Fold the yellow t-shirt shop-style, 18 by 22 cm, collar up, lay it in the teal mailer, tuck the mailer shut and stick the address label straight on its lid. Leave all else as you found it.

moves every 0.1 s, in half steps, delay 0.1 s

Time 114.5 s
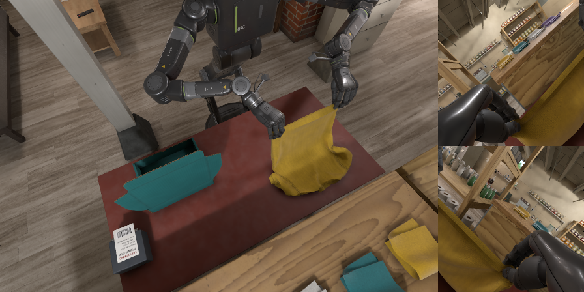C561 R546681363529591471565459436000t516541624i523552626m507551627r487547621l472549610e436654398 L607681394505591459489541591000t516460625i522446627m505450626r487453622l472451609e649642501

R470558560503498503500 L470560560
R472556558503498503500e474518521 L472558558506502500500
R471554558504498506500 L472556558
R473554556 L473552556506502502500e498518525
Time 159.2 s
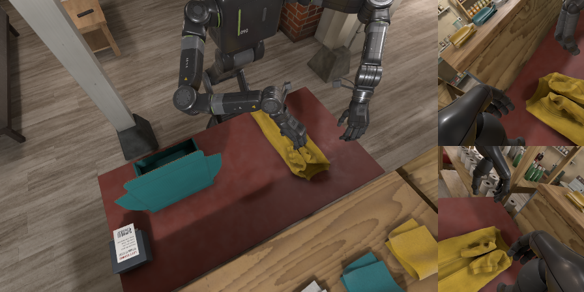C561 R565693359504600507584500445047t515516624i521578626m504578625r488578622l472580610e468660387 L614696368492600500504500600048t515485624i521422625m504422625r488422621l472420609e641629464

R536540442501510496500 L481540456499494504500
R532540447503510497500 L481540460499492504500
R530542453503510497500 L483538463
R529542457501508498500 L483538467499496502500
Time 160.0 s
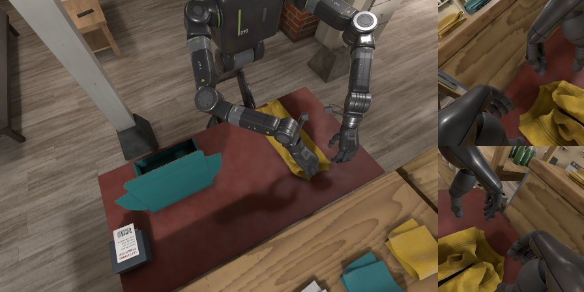C561 R577710340507599510578501438047t515516624i521578626m504578625r488578622l472580610e487663390 L608712353488599500499500600048t515485624i521422625m504422625r488422621l472420609e627642451

R512538489 L490528491
L495510496
hold
hold
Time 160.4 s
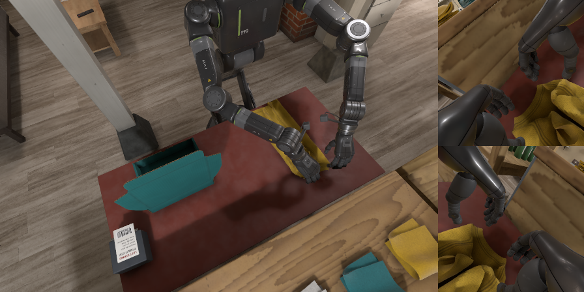C561 R580717338507599510578500438047t515516624i521578626m504578625r488578622l472580610e491664391 L607717351488599500498500600048t515485624i521422625m504422625r488422621l472420609e624644449

R499498502
hold
hold
hold
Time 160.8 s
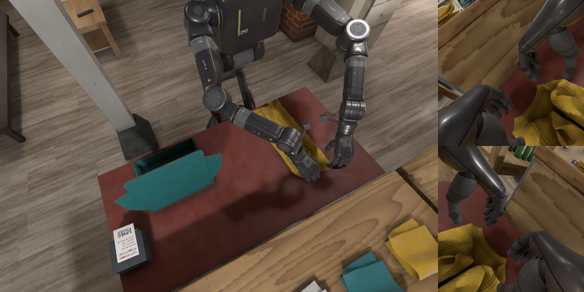C561 R580717338507599510578500438047t515516624i521578626m504578625r488578622l472580610e491664391 L607717351488599500498500600048t515485624i521422625m504422625r488422621l472420609e624644449

hold
R497496503 L499496504
Re496496494
Le501496498
hold
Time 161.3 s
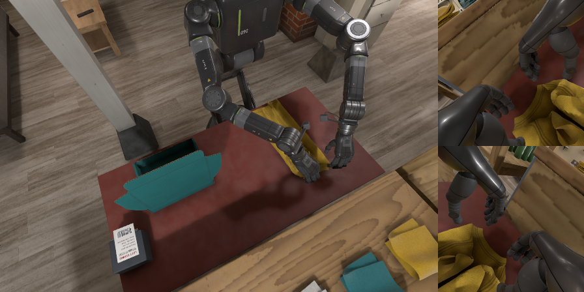C561 R579717338507599510578500437047t515516624i521578626m504578625r488578622l472580610e490664390 L607717351488599500498500600048t515485624i521422625m504422625r488422621l472420609e625644449

L499496502
hold
R497502501 L499504502
R498512499 L499512502
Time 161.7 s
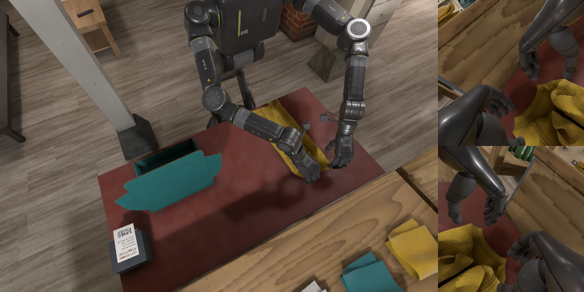C561 R579717338507599510578500437047t515516624i521578626m504578625r488578622l472580610e490664390 L607717351488599500498500600048t515485624i521422625m504422625r488422621l472420609e625644449

R498522499 L501522503
R500526500 L502526501
R498528499 L502528501
R498528499 L502528501
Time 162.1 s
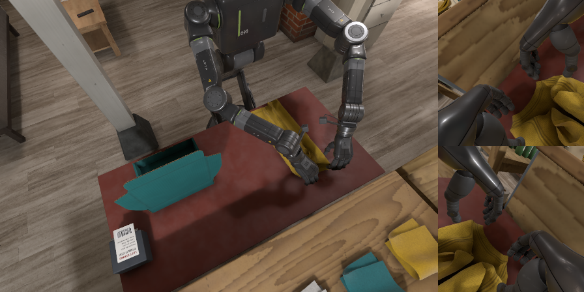C561 R579722338507599510578500438047t515516624i521578626m504578625r488578622l472580610e492665391 L607722351488599500498500600048t515485624i521422625m504422625r488422621l472420609e623647448

R498528499 L502528501
R498526499 L502524501
R498518499 L501520503
hold
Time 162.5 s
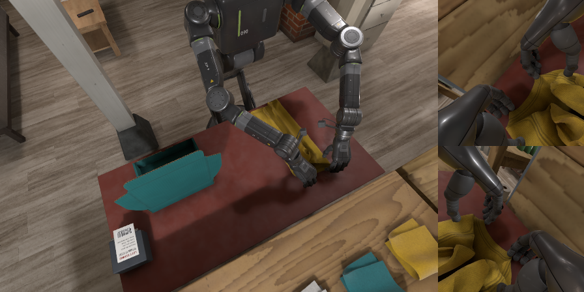C561 R579727337507599510578500438047t515516624i521578626m504578625r488578622l472580610e494667393 L608727351488599500498500600048t515485624i521422625m504422625r488422621l472420609e621651448

R499500502
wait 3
R499500502t500502500i500497500m500498500r500497500l500499500 L497500501t500497500i500502500m500502500r500502500l500502500
Rt500505500i500495500m500495500r500495500l500496500 Lt500495500i500505500m500505500r500505500l500504500
R499500502i500495500r500495500 Lt500495500l500505500
